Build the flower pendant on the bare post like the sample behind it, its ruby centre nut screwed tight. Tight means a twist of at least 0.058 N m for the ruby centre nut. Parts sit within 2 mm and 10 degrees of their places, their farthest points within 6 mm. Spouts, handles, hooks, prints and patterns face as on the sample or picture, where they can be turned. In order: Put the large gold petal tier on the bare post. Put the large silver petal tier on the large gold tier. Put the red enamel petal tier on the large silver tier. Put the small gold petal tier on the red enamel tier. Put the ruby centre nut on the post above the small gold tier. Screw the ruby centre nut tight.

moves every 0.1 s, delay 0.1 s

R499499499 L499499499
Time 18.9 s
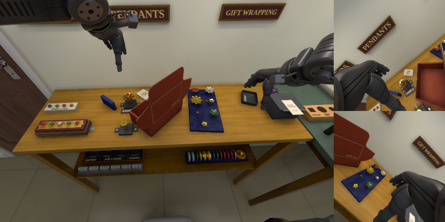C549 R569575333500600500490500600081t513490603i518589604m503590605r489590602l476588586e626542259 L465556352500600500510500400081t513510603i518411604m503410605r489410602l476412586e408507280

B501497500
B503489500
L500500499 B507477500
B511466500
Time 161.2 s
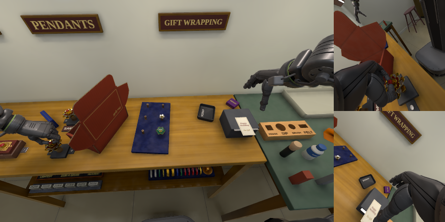C549 R569576333500600500490500600081t513490603i518589604m503590605r489590602l476588586e627543259 L390623317500600500401500488003t516472590i515450592m506463560r491466553l482468548e373553248

L501499497500518500500m500500497r500500498
Lt501479485i506523481r500500498l500500498
hold
Lm500500498r500500498l500500498
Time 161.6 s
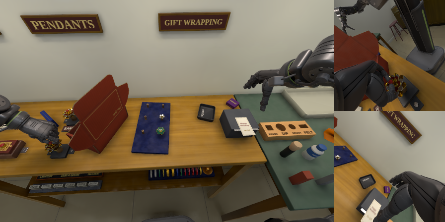C549 R569576333500600500490500600081t513490603i518589604m503590605r489590602l476588586e627543258 L391623317501600500401501512002t516472591i515450593m505463556r492466551l483467546e375554254

hold
hold
L500499498500500500500m500499498r500499498l500499499
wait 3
Lt500486492i504516490
Lt500497499i501503499
Lt500501500i500499500
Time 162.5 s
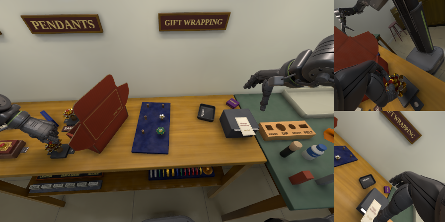C549 R569576333500600500490500600081t513490603i518589604m503590605r489590602l476588586e627543258 L391623317501600500401501513003t516472591i515450593m505462553r492465548l482466543e375554254

Lt500502500i500498500
Lt500503500i500498500
Lt500503500i499497500
Lt499506500i499493499m500501503r500500502l500500501
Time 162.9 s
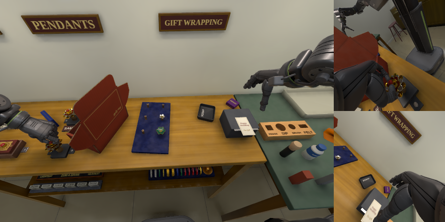C549 R569576333500600500490500600081t513490603i518589604m503590605r489590602l476588586e627543259 L391623317501600500401501513006t516474591i515448593m505462553r492465548l482466543e375554254

Lt498504500i499494499m500500505r500501503l500501503
Li500497499m500500505
Lt499500500m500500505r500501505l500501504
Lm500501504
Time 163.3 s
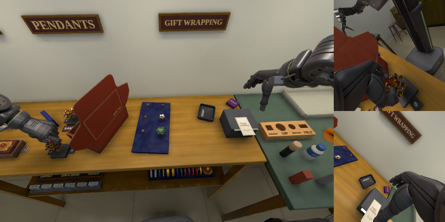C549 R569576333500600500490500600081t513490603i518589604m503590605r489590602l476588586e627543259 L391623317501600500401501512013t515478591i514442592m505463556r492466550l482466545e375554254

Lm500501504l501500503
Lr500500502l501501502
Ll500500501
Ll500500501
hold
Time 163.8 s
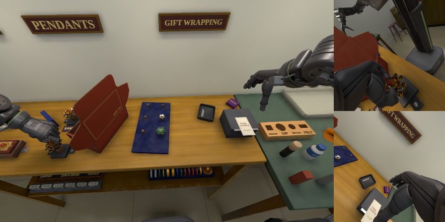C549 R569576333500600500490500600081t513490603i518589604m503590605r489590602l476588586e627543259 L391623317501600500401501512012t515478591i514443592m505464562r492467555l482467550e375554254

Lt500502500i500499500
L500497499t499507500i499493500
L500493498t497511501i498489500
L500483497500498500500t497510500
L501473497500496500500
L503464496500490500500t500503499
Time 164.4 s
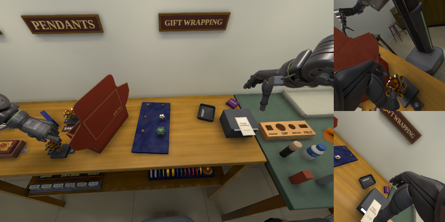C549 R569576333500600500490500600081t513490603i518589604m503590605r489590602l476588586e627543259 L391621317501600500401501512026t512487591i513433592m505464562r492467555l482467550e375553254

L506459494500484500500t501501500
L509460490500479500500
L512462488500476500500
L515465486500477500500
